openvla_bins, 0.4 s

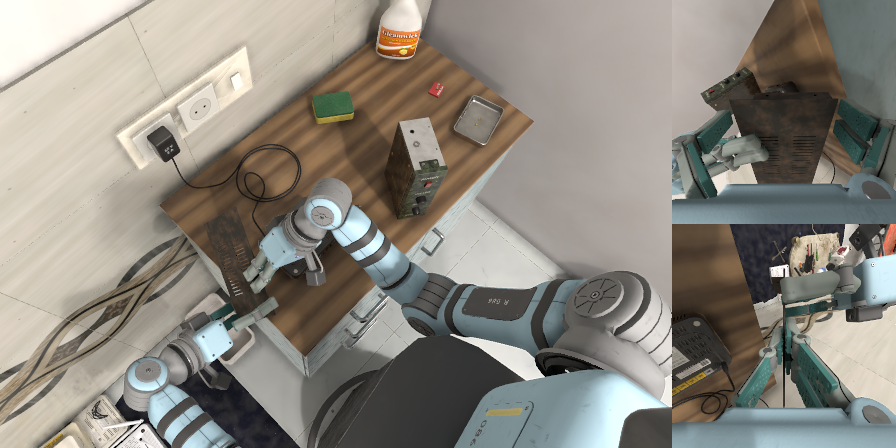R -142 97 828, -56 55 61, -62 20 -76, 1. L -154 155 858, 56 -36 75, -70 28 66, 120. Camera 952, 4 -39 -92

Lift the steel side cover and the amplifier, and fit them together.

128 128 128 128 128 128 1 128 128 128 128 128 128 152
